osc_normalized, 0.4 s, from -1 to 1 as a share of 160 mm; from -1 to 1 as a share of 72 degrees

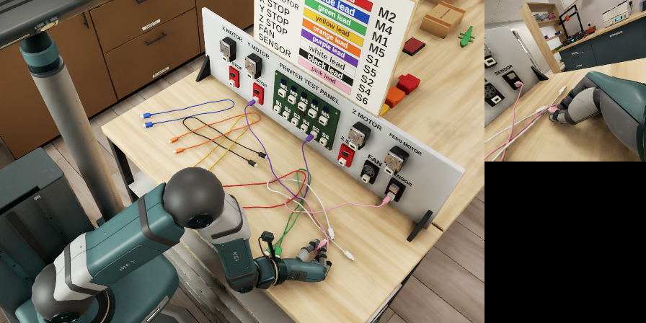R 299 516 6, -17 90 -40, 98 19 1, 6, tips 21 23 127, 18 44 123, 6 44 67. Base. Camera 525 26 1009, -45 42 -78, 69 72 -1

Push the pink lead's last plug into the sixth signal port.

[0.001, 0.002, 0.001, 0.005, 0.003, 0.002, 1.00, 0.000, 0.000, 0.000, 0.000, 0.000, 0.000, 0.000, 0.000, 0.000, 0.000, 0.000, 0.000]
